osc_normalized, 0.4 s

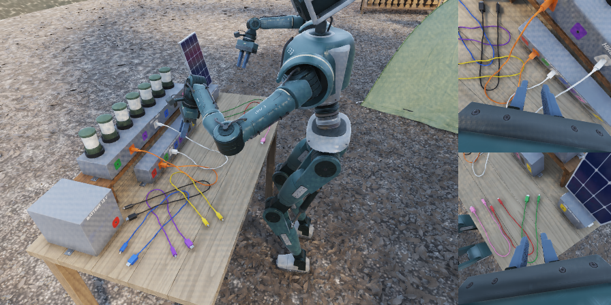R 416 -310 227, 20 43 -88, 91 -42 0, 26. L 496 277 169, 32 20 -93, 54 -84 1, 29. Base. Camera -7 1156 813, 27 -75 -61, -95 -30 -5

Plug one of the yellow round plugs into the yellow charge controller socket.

[0.000, 0.000, 0.000, 0.000, 0.000, 0.000, 0.53, -0.445, 0.496, -0.118, 0.001, -0.007, 0.963, 0.48, 0.000, 0.000, 0.000]
